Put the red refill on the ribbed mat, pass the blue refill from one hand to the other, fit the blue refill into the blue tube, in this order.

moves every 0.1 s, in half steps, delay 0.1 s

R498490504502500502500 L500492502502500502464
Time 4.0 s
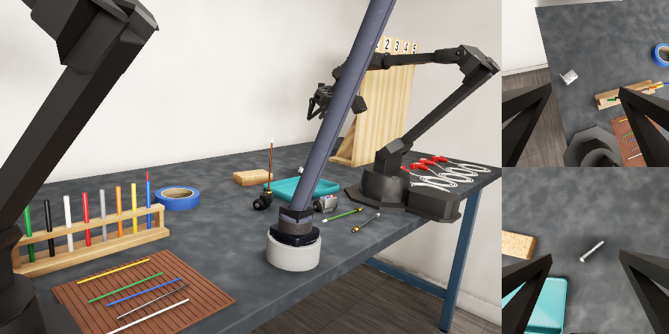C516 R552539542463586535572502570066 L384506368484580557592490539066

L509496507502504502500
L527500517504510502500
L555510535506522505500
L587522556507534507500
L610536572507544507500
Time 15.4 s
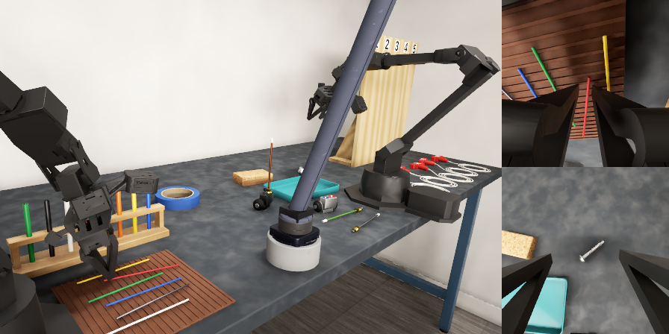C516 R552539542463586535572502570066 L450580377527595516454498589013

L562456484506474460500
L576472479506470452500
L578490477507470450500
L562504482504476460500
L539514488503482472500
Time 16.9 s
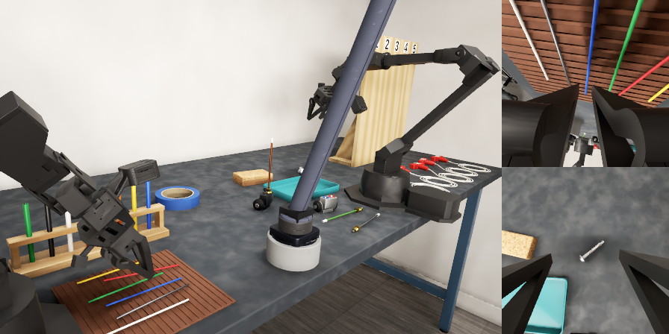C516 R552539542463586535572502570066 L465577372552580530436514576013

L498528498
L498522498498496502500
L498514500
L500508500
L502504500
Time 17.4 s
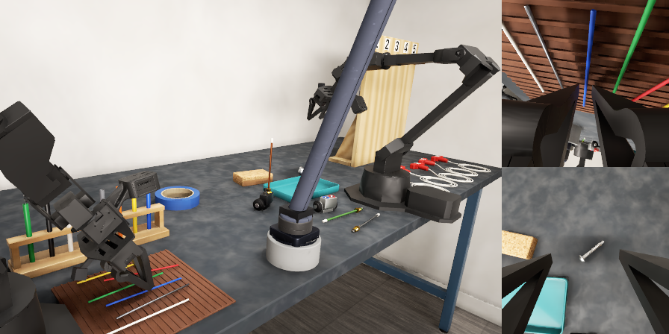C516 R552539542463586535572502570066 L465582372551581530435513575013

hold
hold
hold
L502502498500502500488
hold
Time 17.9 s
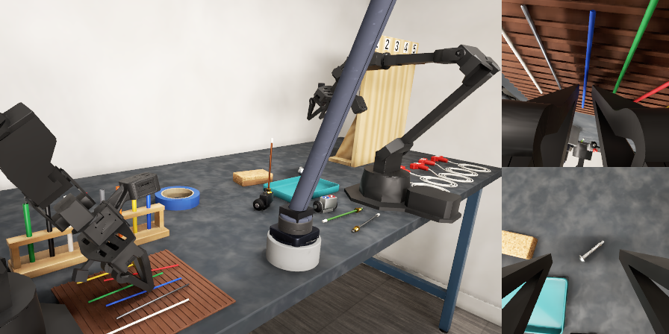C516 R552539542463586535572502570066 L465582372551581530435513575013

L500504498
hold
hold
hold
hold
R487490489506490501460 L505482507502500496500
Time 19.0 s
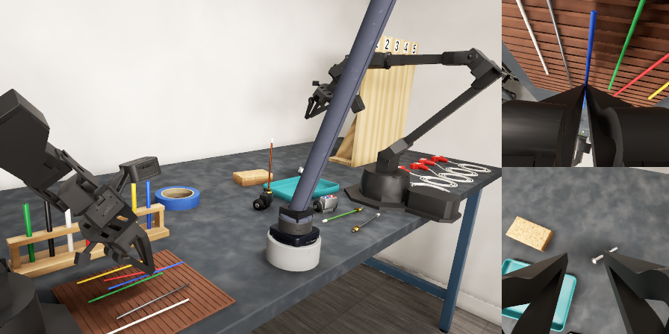C516 R543537530455584531548493588026 L467571375553578532433516572001

R387460373532412501500 L512374606517472494500
R385462371534412503500 L515374624517464492500
R387462373534412505500 L515376636519460490500
R391460373533412507500 L519380640519458490500
R393460372533412511500 L523382643521458490500
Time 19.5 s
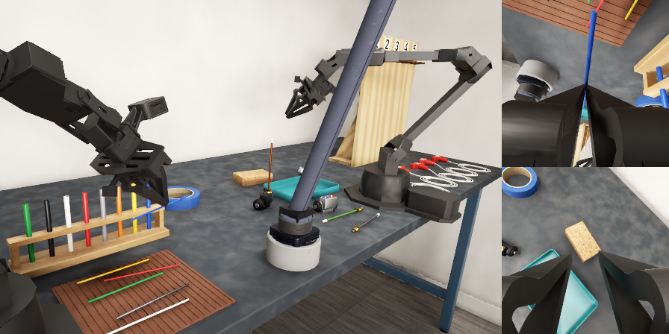C516 R525533507443580518495475597026 L468552394547574548419515556001

R396460368533414513500 L525386641521458492500
R396460364533414515500 L525396641520460496500
R394458362533414517500 L525408637520462498500
R392458361532414519500 L521426616518468500500
R390458363530416521500 L518442590516476501500
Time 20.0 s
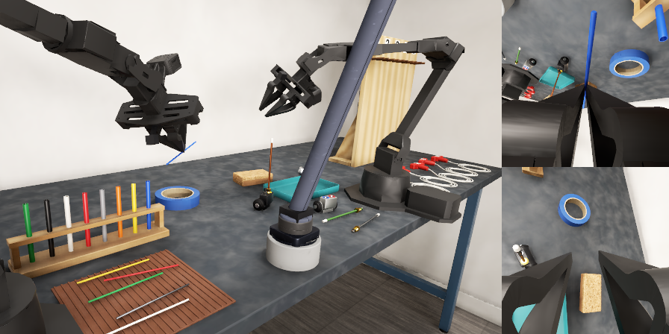C516 R504528478433574496441451564026 L471535422530567568405515527001

R390460363528416525500 L515458558
R390460363528418527500 L511470531510494501500
R394462368525424528500
R401468372522430526500
R415478394514446521500
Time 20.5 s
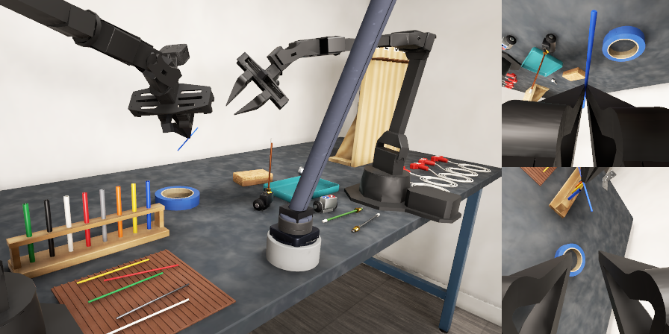C516 R484526453433569472427433511026 L472532429524565572403512522001

R431488417506464517500
R449492447501480512500
R465490467
R478484482
hold
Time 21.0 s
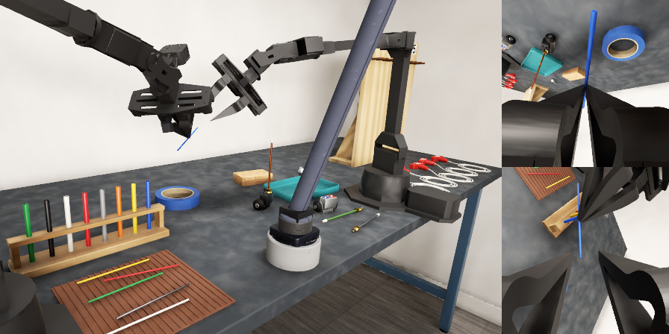C516 R475528442435567464429430497026 L472532429524565572403512522001

hold
hold
R492488497499500506490
R490502503500500504500
R484516504
R478526504
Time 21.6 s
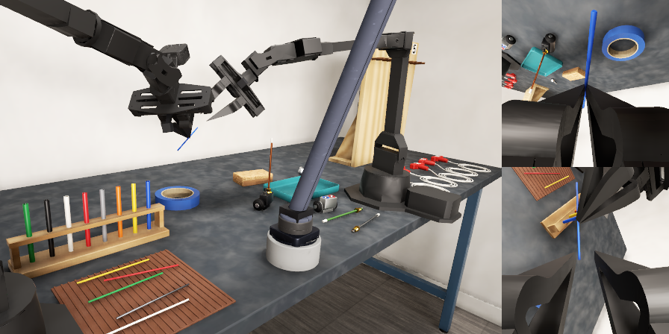C516 R474529442435567464429429497016 L472532429524565572403512522001

R470520503498502504500
R468506499497502506500
R472494493497500508500
R479480488
R485474489
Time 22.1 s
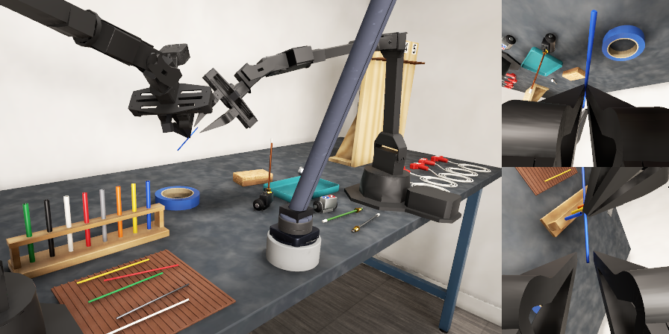C516 R471536442436568464428430497016 L472532429524565572403512522001

hold
hold
R493474491497498506484
hold
hold
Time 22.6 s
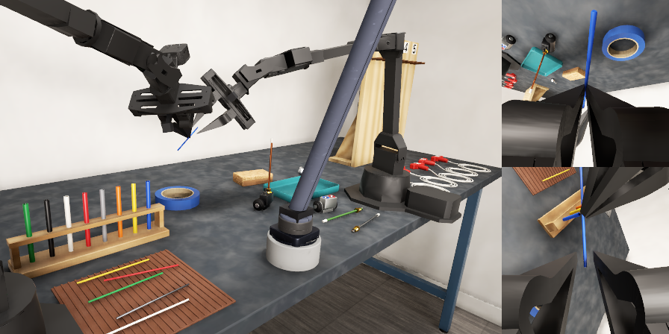C516 R470536441435567464429430497008 L472532429524565572403512522001

R492474495
hold
hold
L508480505504502496523
hold
hold
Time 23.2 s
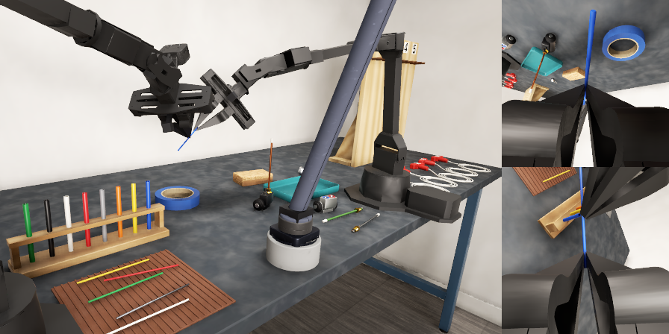C516 R470536441435567464429430496001 L472532429524565572403512522001

hold
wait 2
L502476500
L499470490
R491472493501496508500 L492460473506502501500
R489468489509490513500 L484448454
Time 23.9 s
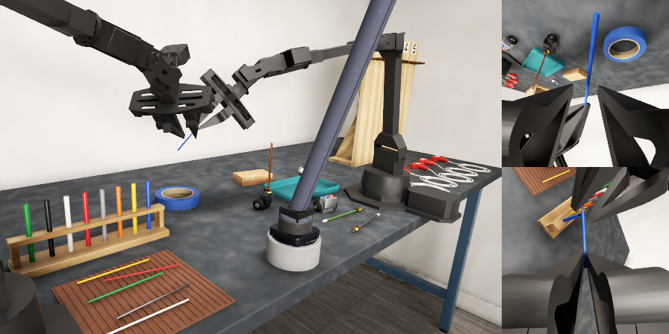C516 R470536441435567464429430497001 L472532429525565572403513522024

R482460480518480518500 L470446433504504502500
R475450472532466525500 L451450419501506506500
R467440465543456532500 L430462407499506508500
R461434462551450537500 L413476398497508512500
R459430462555446539500 L403488397497508512500
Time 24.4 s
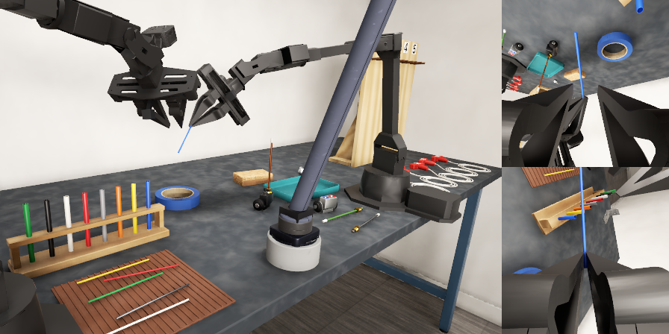C516 R466532437434567464441425470001 L464524414524567571404508526024

R459430462555446539500 L405498399497508512500
R459430464557444539500 L418500412497506510500
R461432464557446539500 L436500432497504508500
R463434462557446539500 L456498456
R465436463557446539500 L476496476
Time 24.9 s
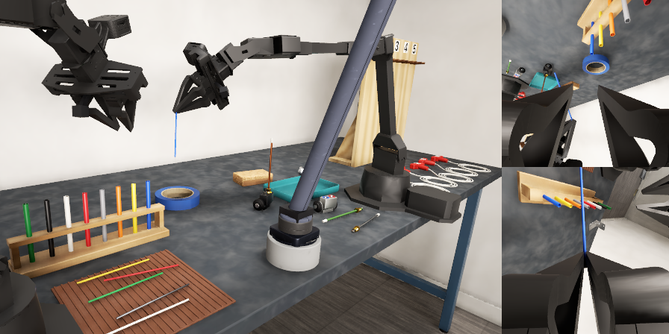C516 R459524431433565465479437425001 L448524396522571567405500531024

R465438463557446537500
R463440464557446537500
R463444464557448537500
R467448465555450537500
R473456465547456535500
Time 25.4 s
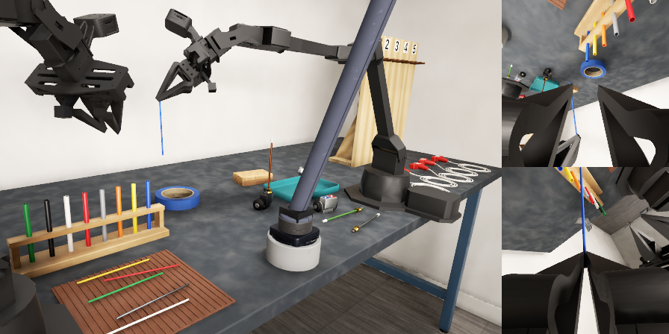C516 R453518426431564465519470407001 L446525394522571567405500531024

R479466470536466527500
R488472479522478522500
R499472490509488515500
R507470495
R511474495497498508500
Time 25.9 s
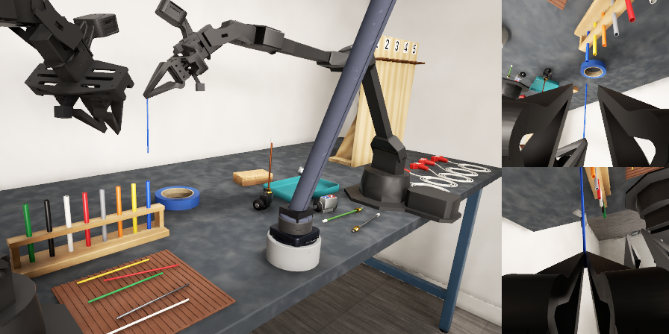C516 R449517421430562466542497409001 L446525394522571567405500531024

hold
hold
hold
hold
hold
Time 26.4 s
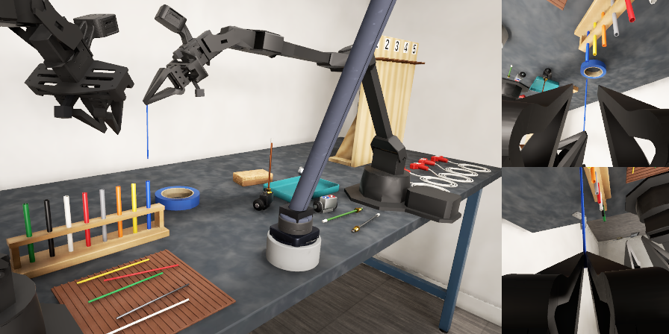C516 R449520421430563466543498410001 L446525394522571567405500531024

R508456497
R509462495
R509472493
R511478491
R511482491
R509482491
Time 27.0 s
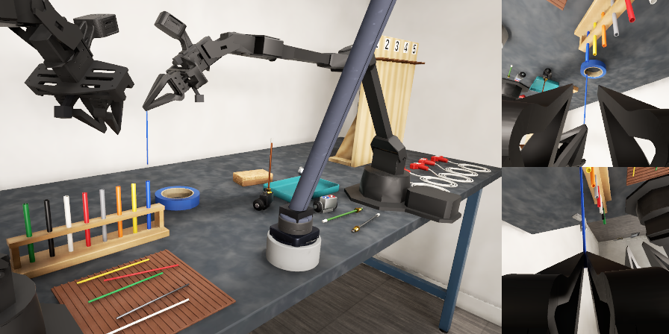C516 R449523420430563466543498410001 L446525394522571567405500531024

R509476495
R506470497
hold
hold
hold
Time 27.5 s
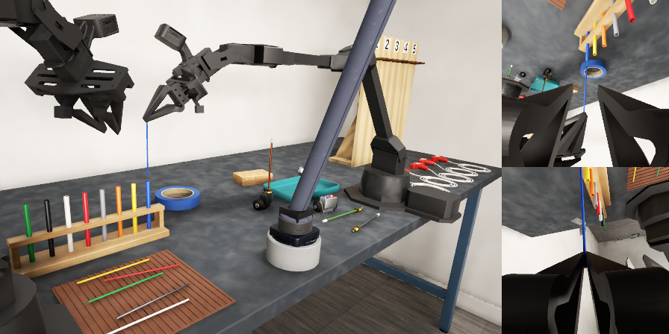C516 R449528419430563466543498410001 L446525394522571567405500531024

hold
R508456497
R508460497
R508464497
R506466497
R506468497
R506470499
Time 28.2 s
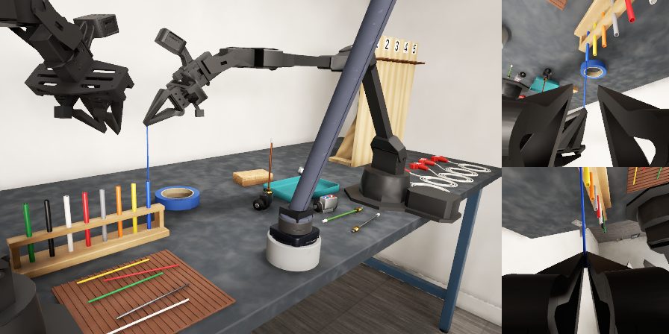C516 R449530419430563466543498410001 L446525394522571567405500531024

R506470497
R506466497
R504460496
hold
hold
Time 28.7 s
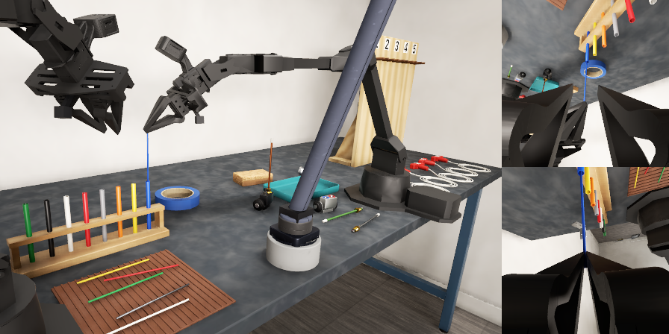C516 R449533419430563466543498410001 L446525394522571567405500531024

R503476494495500506500
R501496494498500504500
R501516494
R500532496
R500548496498500502500
R500554498
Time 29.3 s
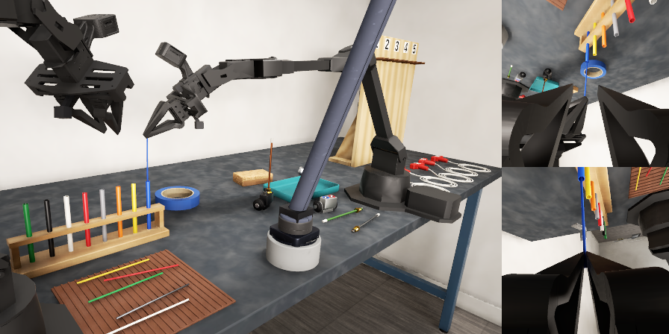C516 R449537419430562466543498410001 L446525394522571567405500531024

R500554500498502502500
R498552504
R496546504
R494536503
R494524503
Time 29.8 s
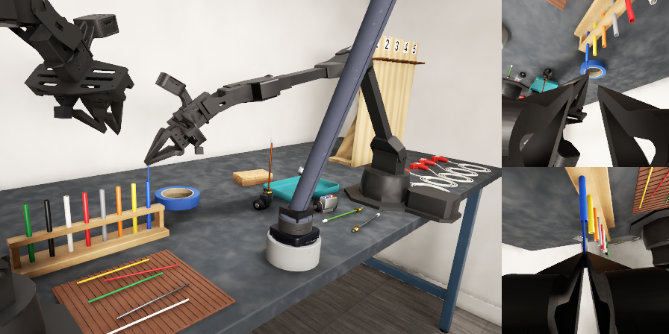C516 R449550420430563466542498409001 L446525394522571567405500531024

R494512503
R494502503
R496496504
hold
hold
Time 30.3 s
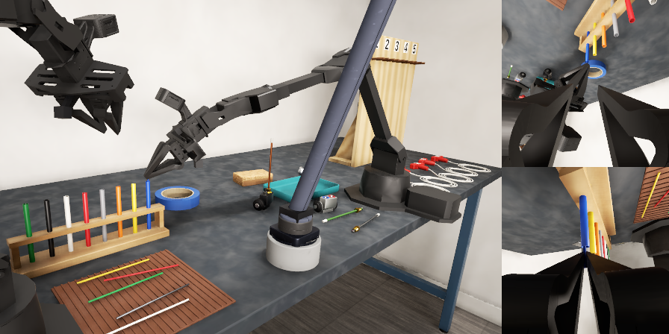C516 R449556419430563466543498410001 L446525394522571567405500531024

R496488504498502502523
hold
hold
R496484504
hold
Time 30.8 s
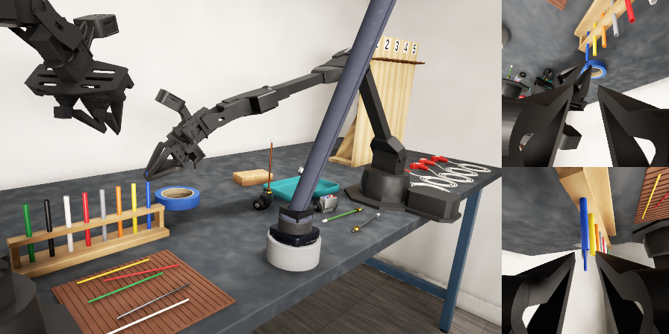C516 R449557419430563466542498409024 L446525394522571567405500531024

hold
R497470506498502504500
R503446508495502508500
R517426514495502510500
R530408521
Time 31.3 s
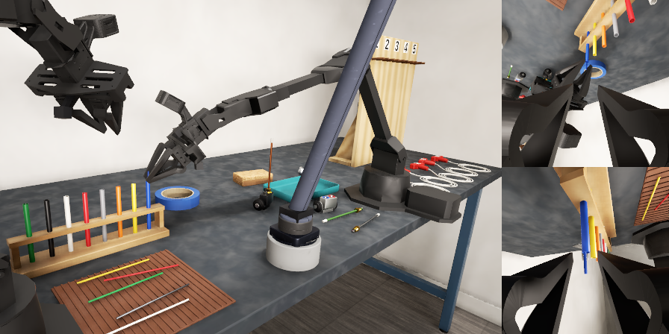C516 R450558420431564466542498409024 L446525394522571567405500531024

R544388524
R558382523495500510500
R566378524495498508500
R570376525
R564384522
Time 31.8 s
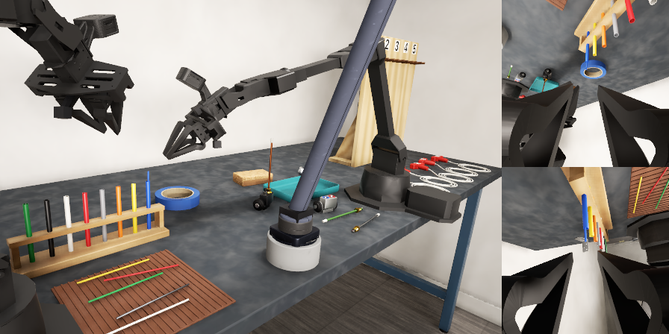C516 R460543425430563466542498409024 L446525394522571567405500531024

R553402517497498508500
R537422509
hold
hold
hold
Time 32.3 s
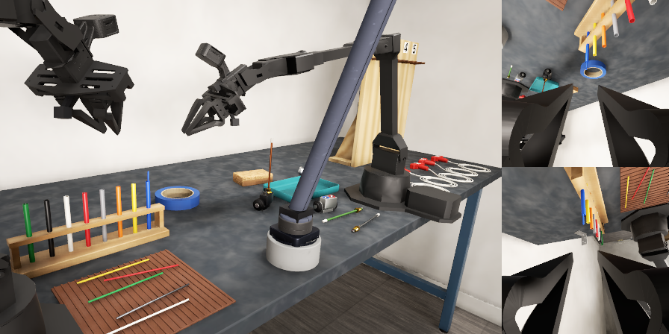C516 R467534428430563466542498409024 L446525394522571567405500531024

R506462499
hold
hold
hold
hold
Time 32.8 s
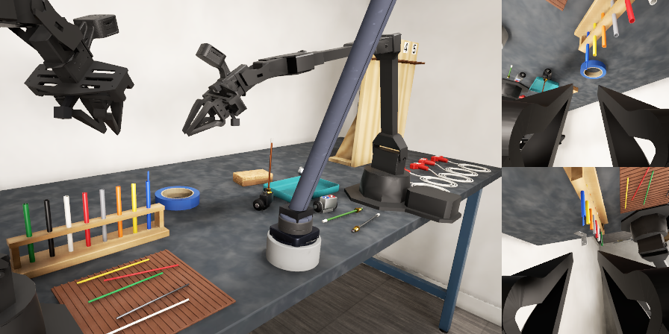C516 R467535428430563466542498409024 L446525394522571567405500531024

hold
hold
hold
hold
hold
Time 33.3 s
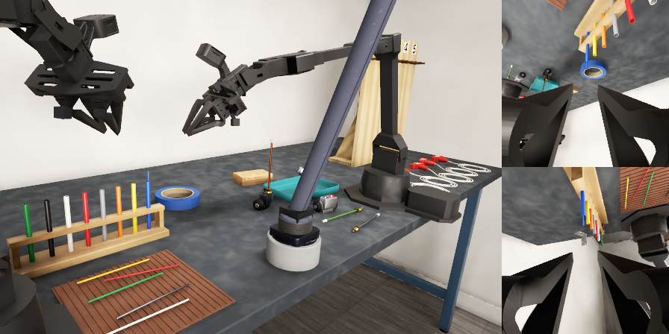C516 R467535428430563466542498409024 L446525394522571567405500531024

done
